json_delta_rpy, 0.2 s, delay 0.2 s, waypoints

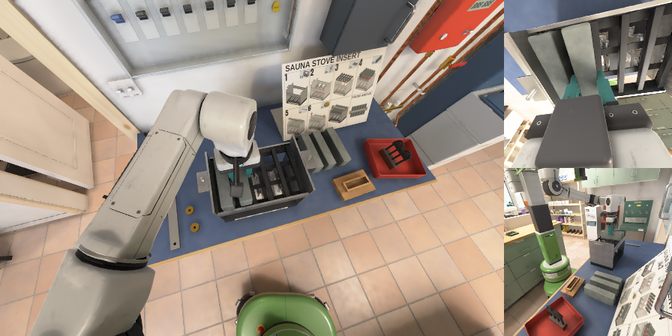R 680 235 213, 0 0 -100, 26 -97 0, 34. Camera 502 197 651, 41 1 -91, 3 -100 0

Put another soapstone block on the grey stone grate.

{"arm": {"position": {"x": -0.1, "y": -0.1, "z": -7.0}, "rotation": {"roll": 0.0, "pitch": -0.1, "yaw": 0.0}, "grip": 0.23}}
